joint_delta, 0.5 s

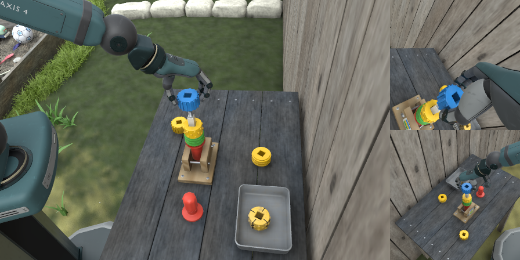R joints -2 2 124 16 0, 533 29 1039, 0 0 -100, 100 2 0, 48, tips 15 15 124, 21 78 125, 4 79 125. Torso joints 606. Camera 481 -560 1533, 7 69 -72, 97 -22 -12

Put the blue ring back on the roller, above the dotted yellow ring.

R503502503497496485t500513498i500491499m500495499
